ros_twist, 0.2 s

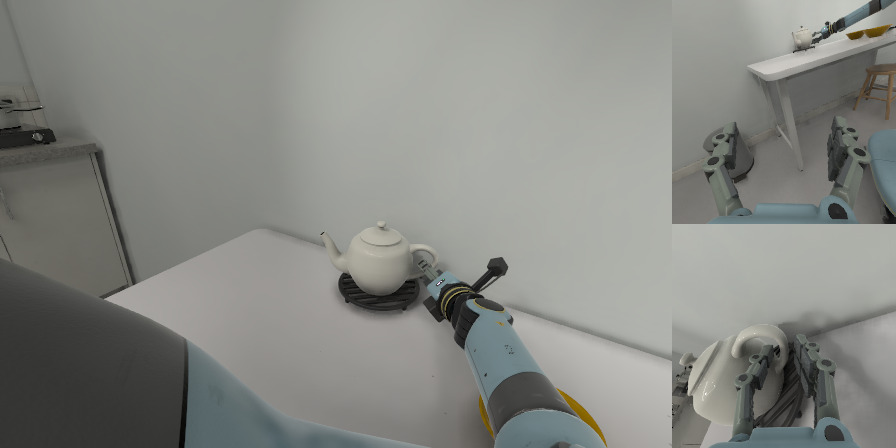R 580 -661 64, 97 -11 -20, -22 -61 -76, 29. L 454 354 -17, 37 -92 -10, -91 -34 -25, 104. Camera 19 -361 441, 90 -17 -40, -18 -98 0

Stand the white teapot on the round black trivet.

right_twist: {linear: {x: -0.068, y: 0.013, z: 0.011}, angular: {x: 0.01, y: 0.03, z: 0.25}}
right_gripper: {position: 0.029}
left_twist: {linear: {x: 0.000, y: 0.000, z: 0.000}, angular: {x: 0.00, y: 0.00, z: 0.00}}
left_gripper: {position: 0.104}
